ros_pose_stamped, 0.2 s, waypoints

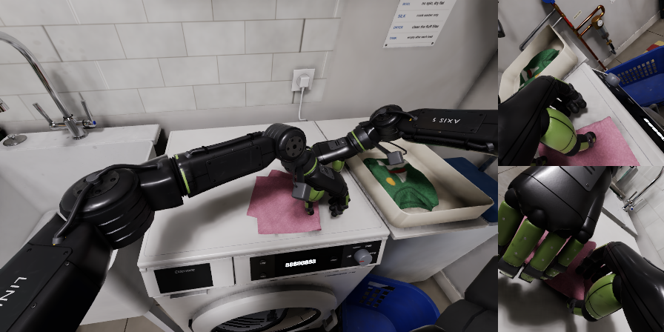R 443 -333 885, 5 17 -98, 33 93 18, 39, tips 15 20 125, 21 74 125, 4 74 125, -13 74 122, -28 77 109. L 346 -296 888, -1 -4 -100, 32 95 -4, 39, tips 15 -20 124, 21 -74 125, 4 -74 126, -13 -74 122, -28 -77 109. Base. Head -18 42. Camera 102 -30 1317, 71 -23 -67, -31 -95 0
right_pose: {position: {x: 0.4431, y: -0.3332, z: 0.8848}, orientation: {x: 0.167, y: 0.982, z: 0.090, w: 0.009}}
right_gripper: {position: 0.0391}
right_thumb: {thumb_x: 0.0146, thumb_y: 0.0200, thumb_z: 0.1246}
right_index: {index_x: 0.0211, index_y: 0.0741, index_z: 0.1255}
right_middle: {middle_x: 0.0036, middle_y: 0.0741, middle_z: 0.1254}
right_ring: {ring_x: -0.0125, ring_y: 0.0744, ring_z: 0.1217}
right_little: {little_x: -0.0277, little_y: 0.0765, little_z: 0.1093}
left_pose: {position: {x: 0.3458, y: -0.2958, z: 0.8883}, orientation: {x: -0.160, y: -0.987, z: 0.021, w: 0.004}}
left_gripper: {position: 0.0394}
left_thumb: {thumb_x: 0.0149, thumb_y: -0.0197, thumb_z: 0.1244}
left_index: {index_x: 0.0211, index_y: -0.0743, index_z: 0.1255}
left_middle: {middle_x: 0.0041, middle_y: -0.0740, middle_z: 0.1256}
left_ring: {ring_x: -0.0126, ring_y: -0.0745, ring_z: 0.1216}
left_little: {little_x: -0.0275, little_y: -0.0766, little_z: 0.1093}
base: {forward: 0.0000, left: 0.0000, turn_left: 0.000}
head: {pan: -0.315, tilt: 0.732}

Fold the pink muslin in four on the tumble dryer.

right_pose: {position: {x: 0.4367, y: -0.3509, z: 0.9173}, orientation: {x: 0.167, y: 0.982, z: 0.083, w: 0.008}}
right_gripper: {position: 0.0430}
right_thumb: {thumb_x: 0.0147, thumb_y: 0.0187, thumb_z: 0.1246}
right_index: {index_x: 0.0211, index_y: 0.0751, index_z: 0.1255}
right_middle: {middle_x: 0.0036, middle_y: 0.0762, middle_z: 0.1254}
right_ring: {ring_x: -0.0125, ring_y: 0.0755, ring_z: 0.1217}
right_little: {little_x: -0.0276, little_y: 0.0777, little_z: 0.1093}
left_pose: {position: {x: 0.3456, y: -0.2954, z: 0.9216}, orientation: {x: -0.160, y: -0.987, z: 0.024, w: 0.004}}
left_gripper: {position: 0.0427}
left_thumb: {thumb_x: 0.0150, thumb_y: -0.0184, thumb_z: 0.1244}
left_index: {index_x: 0.0211, index_y: -0.0749, index_z: 0.1255}
left_middle: {middle_x: 0.0041, middle_y: -0.0750, middle_z: 0.1255}
left_ring: {ring_x: -0.0126, ring_y: -0.0756, ring_z: 0.1216}
left_little: {little_x: -0.0275, little_y: -0.0777, little_z: 0.1093}
base: {forward: 0.0001, left: 0.0000, turn_left: 0.000}
head: {pan: -0.320, tilt: 0.735}
